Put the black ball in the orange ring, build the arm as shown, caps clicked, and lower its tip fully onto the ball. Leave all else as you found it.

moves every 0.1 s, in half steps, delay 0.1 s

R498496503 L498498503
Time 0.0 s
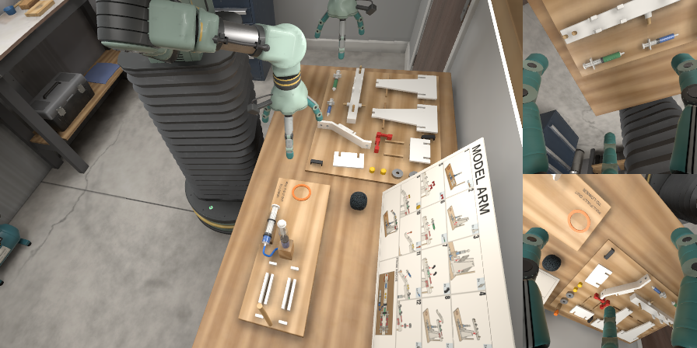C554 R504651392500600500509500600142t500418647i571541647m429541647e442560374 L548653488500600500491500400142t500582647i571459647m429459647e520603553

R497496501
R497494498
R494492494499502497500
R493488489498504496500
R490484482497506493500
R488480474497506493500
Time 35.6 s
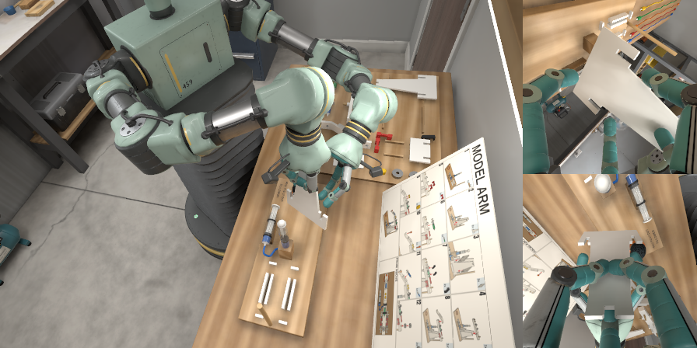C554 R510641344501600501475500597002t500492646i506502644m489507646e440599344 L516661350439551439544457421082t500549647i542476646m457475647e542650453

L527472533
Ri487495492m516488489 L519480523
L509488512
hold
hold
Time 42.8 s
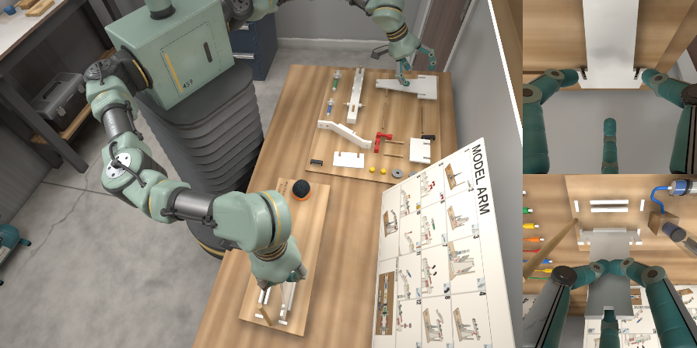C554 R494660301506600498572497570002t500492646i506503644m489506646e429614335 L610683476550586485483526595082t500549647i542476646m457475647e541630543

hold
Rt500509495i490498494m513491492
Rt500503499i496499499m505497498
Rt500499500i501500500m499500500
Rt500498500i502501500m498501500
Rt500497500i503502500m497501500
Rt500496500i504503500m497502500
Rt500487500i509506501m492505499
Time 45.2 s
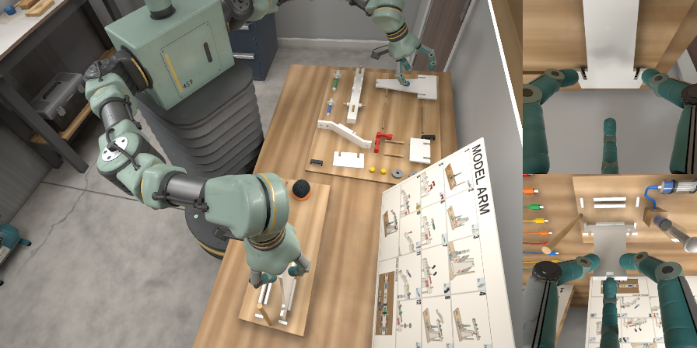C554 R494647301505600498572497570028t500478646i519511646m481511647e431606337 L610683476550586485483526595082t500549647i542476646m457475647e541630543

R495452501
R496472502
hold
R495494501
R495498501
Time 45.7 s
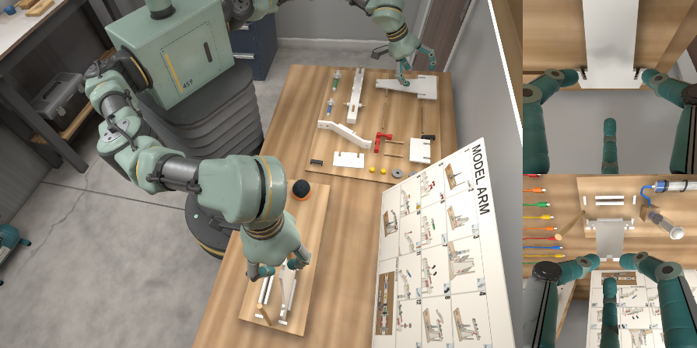C554 R494639301505600498572497570028t500478646i519511646m481511647e434599340 L610683476549586486483526595082t500549647i542476646m457475647e541630543

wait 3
R495500501
R493502503
hold
hold
R495498501
hold
hold
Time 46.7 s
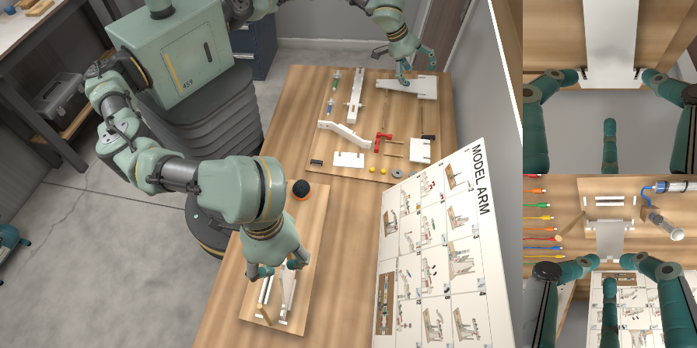C554 R494640301505600498572498570028t500478646i519511646m481511647e433599340 L610683476550586485483526595082t500549647i542476646m457475647e541630543

L500500500
L503506499
L508518498
L513528498
L516532496
L515530495
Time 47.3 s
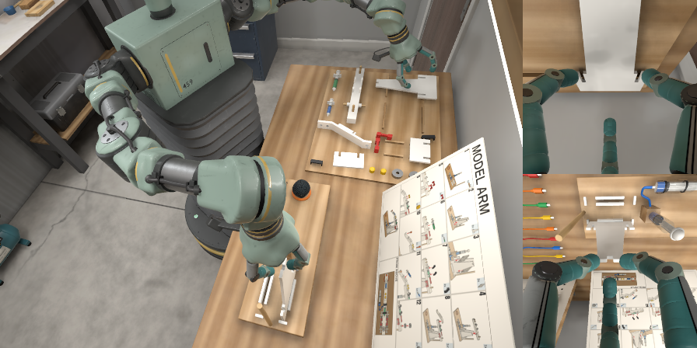C554 R494640301505600498572498570028t500478646i519511646m481511647e433599340 L612686475549586486483526595082t500549647i542476646m457475647e542632542

L512526496
L511520497
L507512497
L503506499
hold
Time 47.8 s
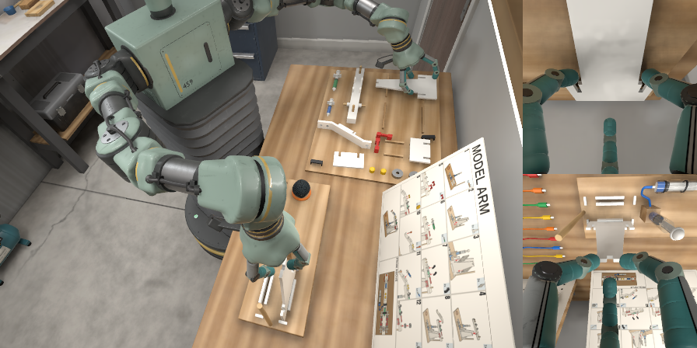C554 R494640301505600498572498570028t500478646i519511646m481511647e433599340 L615692474549586485483526595082t500549647i542476646m457475647e543636539

hold
hold
Lt500492500i493504500m507504499
Lt500488500i490506500m510506499
Lt500488500i490506500m510506500
Lt500499500i498502500m501500500
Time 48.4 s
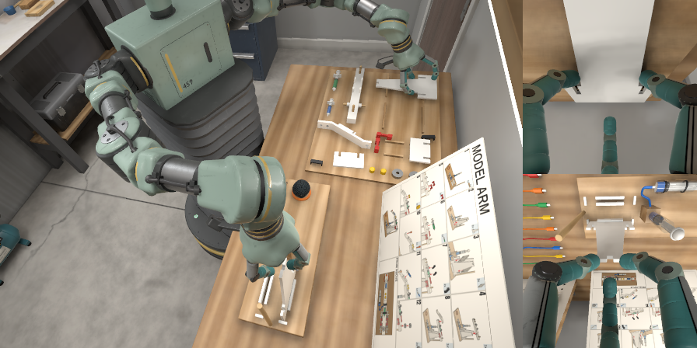C554 R494640301505600498572498570028t500478646i519511646m481511647e433599340 L615693474549586486483526595072t500544647i539476647m464479646e543636539

Lt500497498i494507498m503501499
Lt500493498i489511497m507504498
Lt500489498i488511497m509506498
Lt500487498i487511497m509506498
Lt500487498i488512497
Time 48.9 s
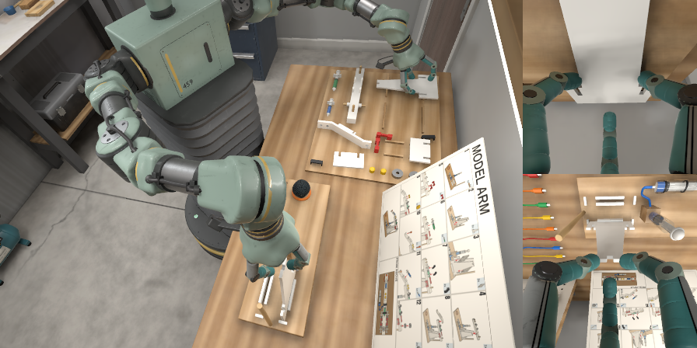C554 R494640301505600498572498570028t500478646i519511646m481511647e433599340 L615693474549586486483526595065t500544646i536476646m471483645e543636539

Li489513497
L497498501502500501500t500487497i488512497m503502499
hold
hold
hold
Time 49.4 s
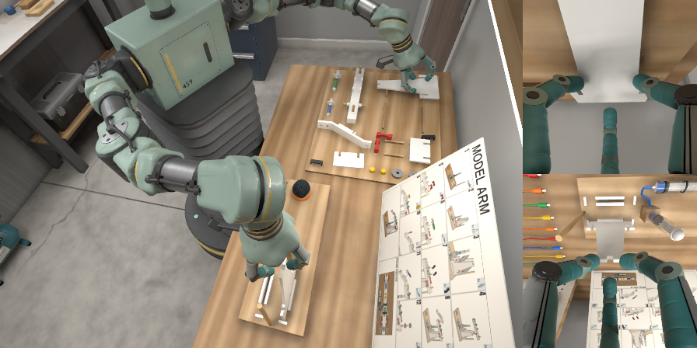C554 R494640301505600498572497570028t500478646i519511646m481511647e433599340 L615692474549586486483525595052t500537645i532477646m477487643e543636539

R495488509498490499500t500499500i501501500m499500500 L497498501
R494476518495476497500 L497494501
R492454530490454497500 L497484501
R489440542489438496500 L497472501
R487428548486428496500 L497454501
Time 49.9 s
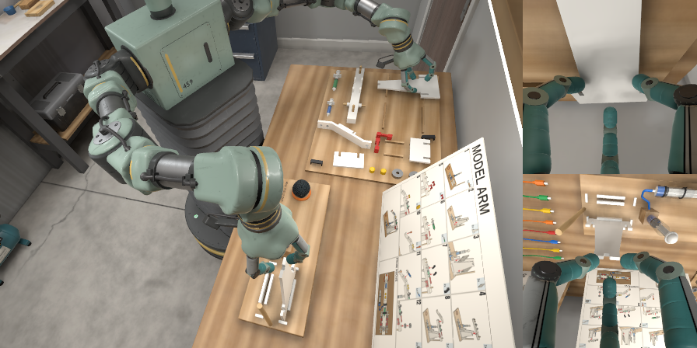C554 R494637303507600496563499578030t500477646i520511646m480511647e430598338 L615692474549586486483525595052t500538646i531476646m478488643e543636539

R485426552485424498500 L494442499
R487422553484420500500 L484438488501500503500
R489420554481418500500 L469440474500500507500
R490420557481418500500 L449450456502502513500
R488424558480418502500 L433458441503502518500
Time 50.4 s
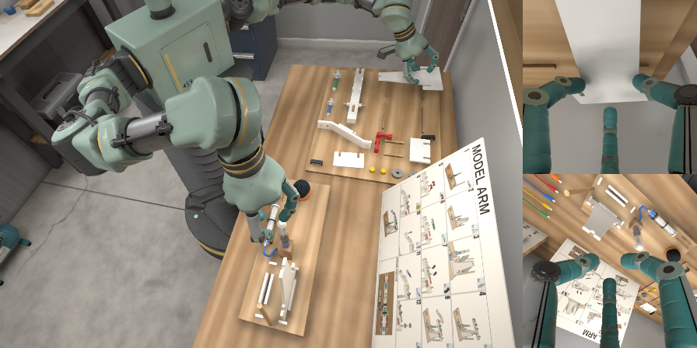C554 R492619315513599489504511599030t500477646i520512646m480511647e420586338 L612680472547587486482525595052t500538646i530476646m478488643e545633537

R485436563479418504500 L421464430503504523500
R486452571476418505500 L413464423503504525500
R485472580478420506500 L409464418503504525500
R485486584478422506500 L408464417503504525500
R483494590477422507500 L408464417503504525500
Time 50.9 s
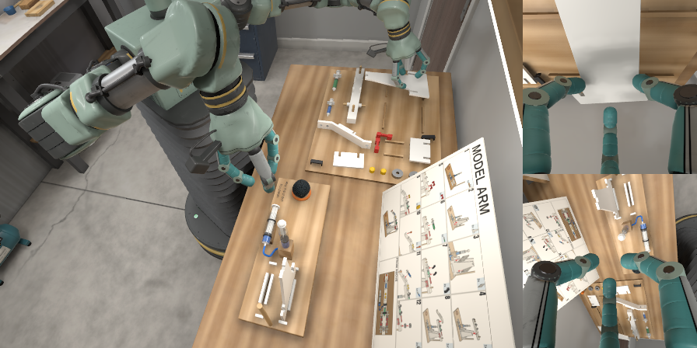C554 R490608328518597482452524584030t500477646i520512646m480511647e414579339 L597674458533594487481520596052t500538646i530476646m478488643e549633528

R484498593474420508500 L408464420503504525500
R482498596473420510500e492490502 L408464420503504525500
R482498596471420510500e501488505 L408464420502504527500
R482498596470422512500 L409466418502504527500e519476414
R484500597468422514500 L409466418502504527500e516474411
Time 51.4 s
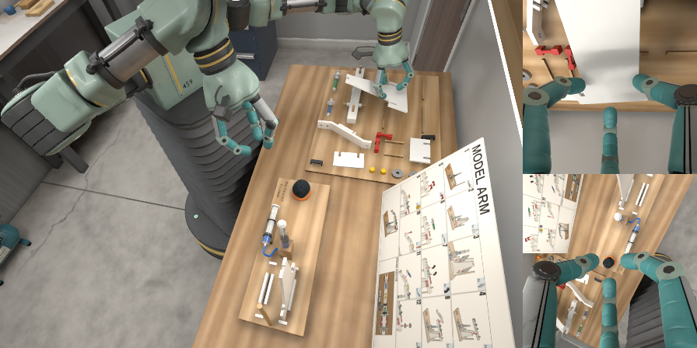C554 R488608348525594476413532536030t500477646i520512646m480511647e410576339 L577667440514598489481514597052t500538646i530476646m478488643e554632512

R484500597469422517500 L409466418503504525500
R484498597469422517500 L408464420503504525500
R483498595469426517500 L408464420503504525500
R483498590469428517500 L408466420501504526500
R484498589466430517500 L406466419501504526500
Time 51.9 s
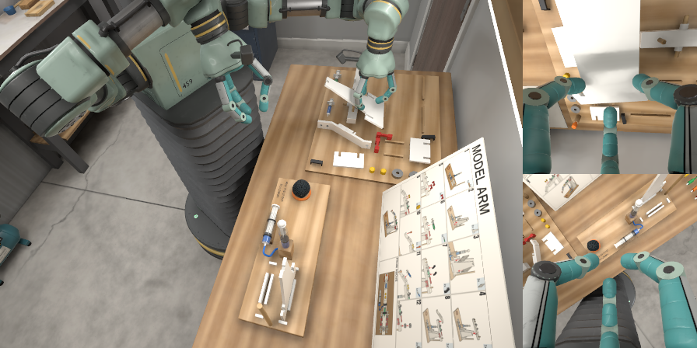C554 R485608368530590470406523475030t500477646i520512646m480511647e413569344 L558660422495599491481508598052t500538646i530476646m478488643e557627493

R484498586468432518500 L408466420501504526500
R487498572473444514500 L408466420503504525500
R490498552481460512500 L408466420503504525500
R493498528490478506500 L410468421502504524500
R495498513 L413468423502504524500
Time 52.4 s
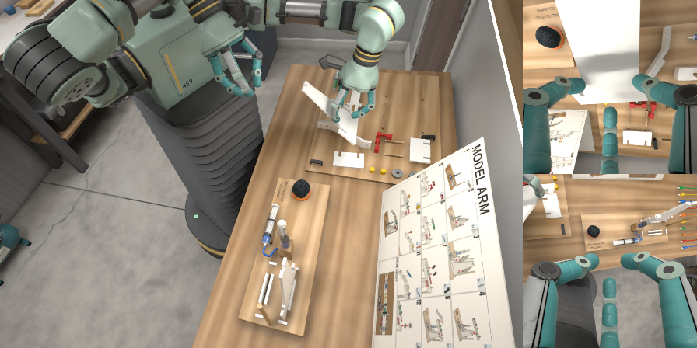C554 R482608386535587464428501431030t500477646i520512646m480511647e418561352 L536653403474596493483502599052t500538646i530476646m478488643e553626468

L413468423502504524500
R496498502500500500500 L412468422502504524500
R497498501 L408468420501504526500
L408468420501504526500
L409468422501504526500
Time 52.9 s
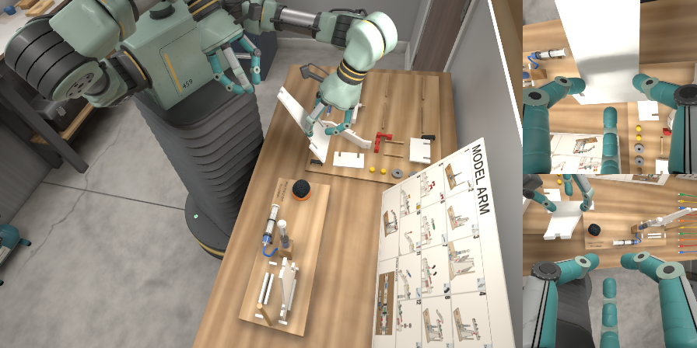C554 R482608386535587464429500429030t500477646i520512646m480511647e418561353 L519647387458591496486498599052t500538646i530476646m478488643e547626452

L416470426500502523500
L430474442500502519500
L450482459501502514500e460504450
L471488478e475502471
hold
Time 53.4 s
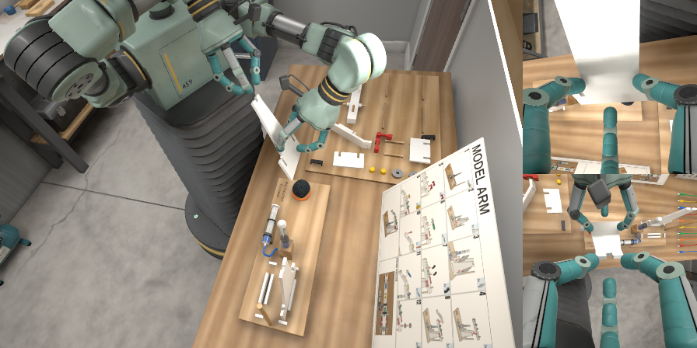C554 R482608386535587464429500429030t500477646i520512646m480511647e418561353 L503641372444583498489495599052t500538646i530476646m478488643e537625436

hold
hold
hold
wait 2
R499496502
R501496503 L500498504
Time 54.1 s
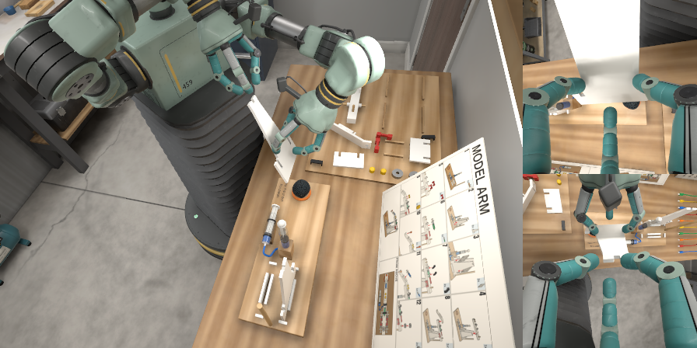C554 R482608386535587465429500429030t500477646i520512646m480511647e418561353 L501641371442582498489495599052t500538646i530476646m478488643e535626434

hold
hold
hold
hold
R499502497503498499500
R501508491505496499500
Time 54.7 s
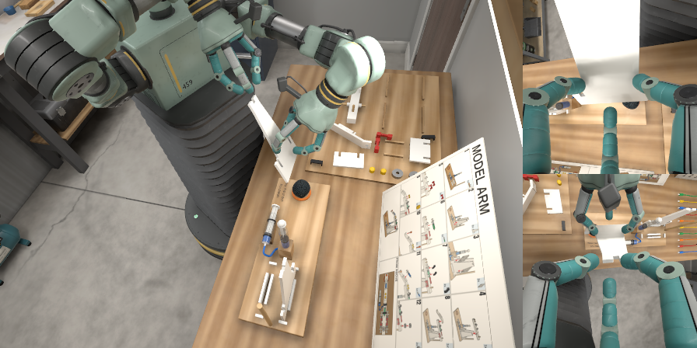C554 R482608386535587465429500429030t500477646i520512646m480511647e418561353 L501641371442582498489495599052t500538646i530476646m478488643e536626434

R504516481508492498500
R507526476510490499500
R511536474508492498500
R517546475505494499500
R519550479
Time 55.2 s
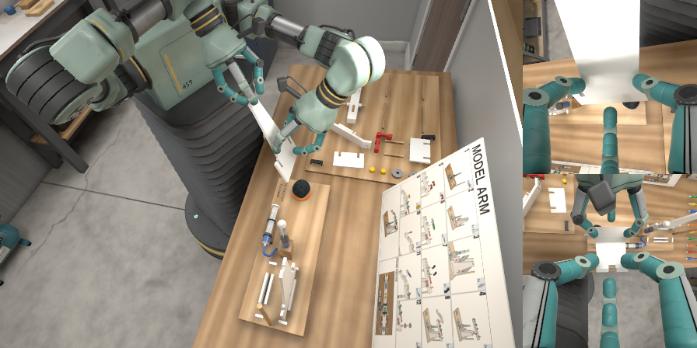C554 R484613382538588472433505426030t500477646i520512646m480511647e416567347 L501641371442582498489495599052t500538646i530476646m478488643e536626434

R521552485
R519544488
R514536492
R510522494
R505512499
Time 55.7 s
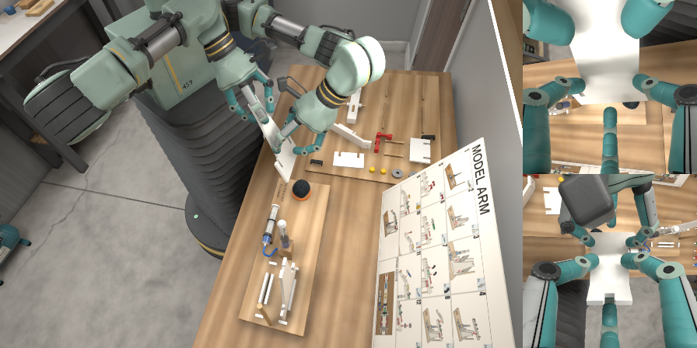C554 R489623378538588473434506425030t500477646i520512646m480511647e419575343 L501641371442582498489495599052t500538646i530476646m478488643e536626434

R502504501
hold
hold
Rt500503500i497498500m504498500
Rt500504500i496498500m505498500
Ri496498500
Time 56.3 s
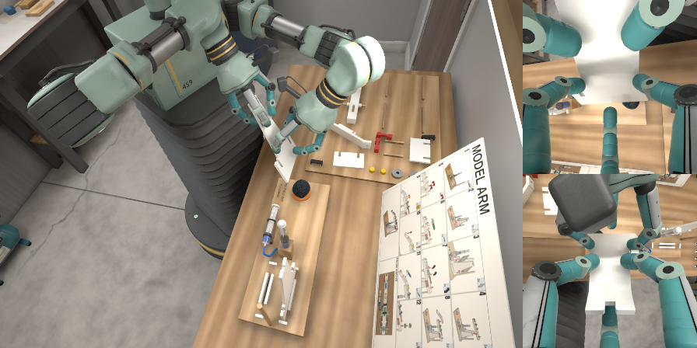C554 R489625378538588473434506425027t500478646i519511646m481510647e420576342 L501641371442582498489495599052t500538646i530476646m478488643e536626434

Rt500504500i496498500m505497499
Rt500504500i496498500m505497499
Rt500504500i496497500m505497500
Rt500504500i496497500
Rt500504500i496497500m504498500
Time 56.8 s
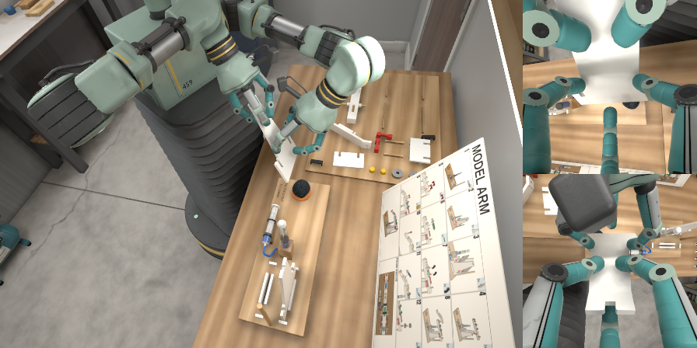C554 R489625378538588473434506425014t500484646i513508647m488507647e420576342 L501641371442582498489495599052t500538646i530476646m478488643e536626434

Rt500504500i495498500m501500500
Rt500505500i497499500
Rt500502498i496498497m505497497
Rt500506496i490495493m513492492
R499498502t500510494i485492490m519489488
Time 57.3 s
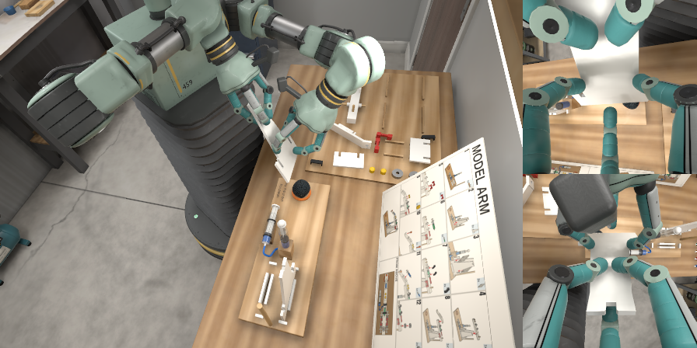C554 R489625378538588473434506425007t500488646i509504645m489506647e420576342 L501641371442582498489495599052t500538646i529476646m478488643e536626434

Ri486494492
Ri488497494
Rt500509495i490499495m517490489
Rm516489490
Ri489499495
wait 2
Lt500492499i492508498m499499501
Ri489501495m517488489 Lt500499500i500504499m491494502
Lt500508500i509499500m483490503
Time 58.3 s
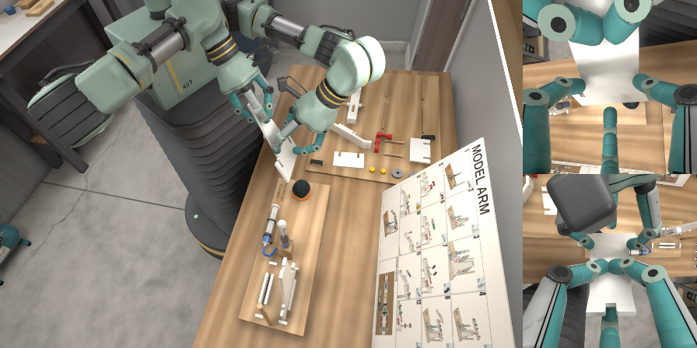C554 R489625378538588473434506425003t500490645i507502644m490506646e420576342 L501641371442582498489495599052t500538646i529476646m477487644e536626434

Lt500511501i512497501m481489503
Lt500511501i513498501
Lt500507500m493496500
Lt500502500i503501500
Rt499508496i489502496
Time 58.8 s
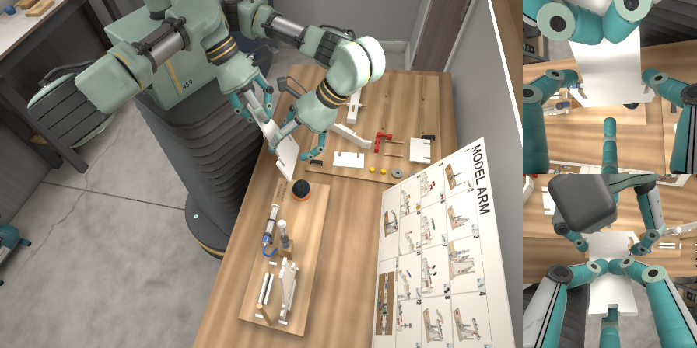C554 R489625378538588473434506425003t500490645i507502644m490506646e420576342 L501641371442582498489495599083t500550647i542475647m458476647e536626434

Lt500499500
hold
Ri488495492m517490489
hold
hold
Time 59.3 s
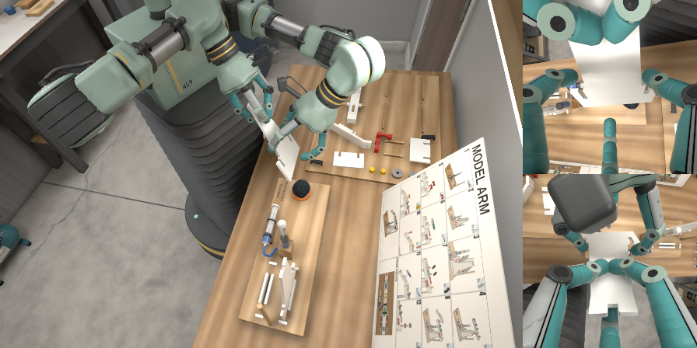C554 R489625378538588473434506425003t500490645i507501644m490506646e420576342 L501641371442582498489495599082t500549647i542475647m458476646e536626434

L501496503
L502490504
L511480504
L519468504
Rt500509495i489497493 L528456503
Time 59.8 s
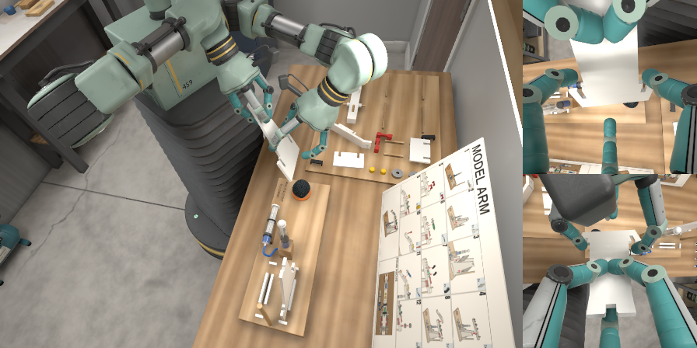C554 R489625378538588473434506425003t500490645i507501644m490506646e420576342 L502639371442582498489495599082t500549647i542475647m458476646e536625434

L530450504
L527458505
L519470504
L510484503
hold
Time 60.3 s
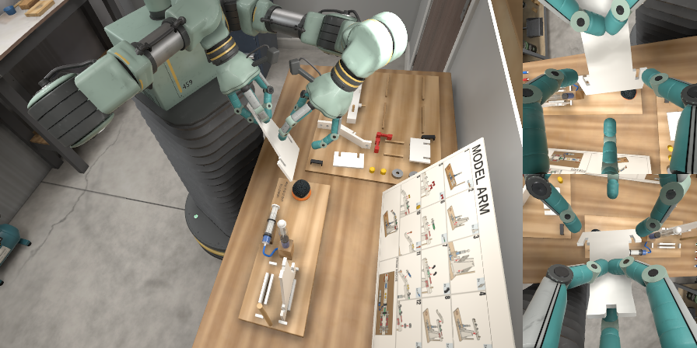C554 R489625378538588473434506425003t500491645i507501644m490506646e420576342 L508631371442582498489495599082t500549647i542475647m458476646e537615435

Ri488498494m516489490
hold
hold
R485496491503500502500 L507510511497504498500t500495500i496503500m504502500
R467496478504500505500 L518528520493512496500
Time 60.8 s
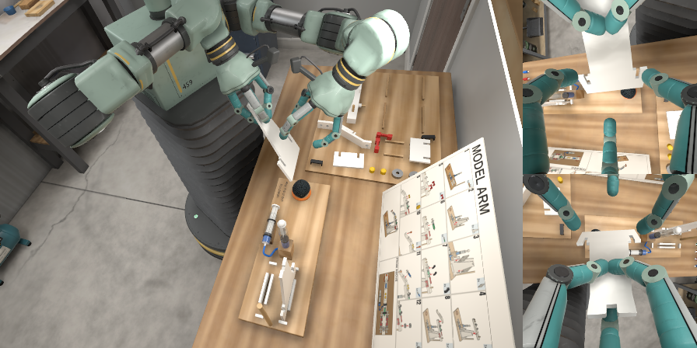C554 R489625377538588473434506425003t500491645i507501644m490506646e419576342 L509631372442582498490495599081t500549647i542476647m458476646e537614436

R441496455508502510500 L538556534488522493500t500495500i496503500m504502500
R420498438509504512500 L553580543485532491500t500497500i496502500m504502500
R408496420511504516500 L568596554481540489500t500490498i487507497m513508497
R407496405513504517500e390532465 L572604559480544486500t500497499i496502499m504502499
R428496387514504520500 L575608561480546486500t500501500i502499500m499499500
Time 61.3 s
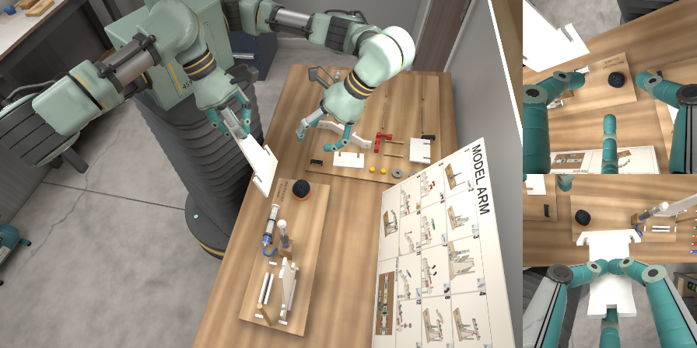C554 R475625365530593478432505427003t500491645i507501644m490506646e405579337 L519646379447585500510505599061t500539646i533481646m467481645e542620443

R449498374514506520500 L575608561482546487500m494497502
R471498362514506520500 L576610559483546490500
R485498358512504519500 L576608559483546490500
R495504364512504519500 L574606560485546491500e515538541
R508514374510504518500i488499494m516488489 L570598558486544489500
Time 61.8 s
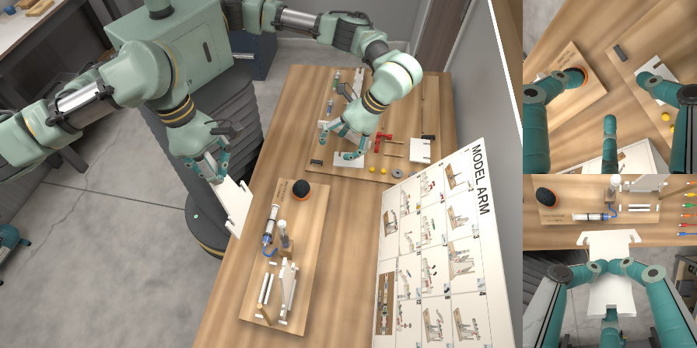C554 R466625337516598488429503430003t500491645i507501644m490506646e389583333 L536670392456590505543516589069t500543646i537479646m463479647e549629457

R531532386509504520500 L556578547489536491500
R553550396509504520500 L542556535492526493500
R569566404509504520500 L521530519496516495500
R575572414510504518500
R565572430507504516500 L500502504
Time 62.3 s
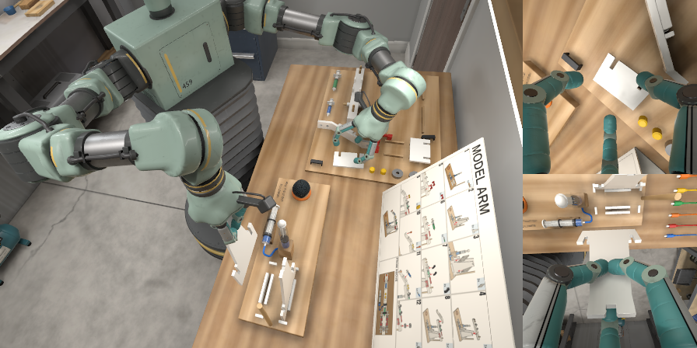C554 R474634313501600497427499432003t500491645i507501644m490506646e403585333 L546684400462592508563519576069t500543646i537479646m463479647e551634464

R551568449504502512500
R531560472
R515552490
R503538499
R499528502
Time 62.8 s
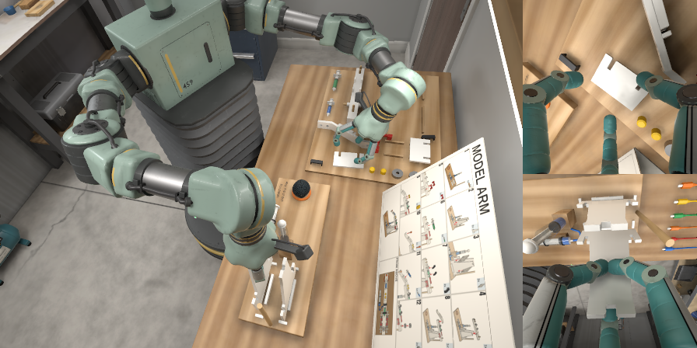C554 R483648304494600501426496433003t500491645i507501644m490506646e422593336 L546684400462592508563519575069t500543646i537479646m463479647e551634464

R498516503
hold
Ri488500494
hold
hold
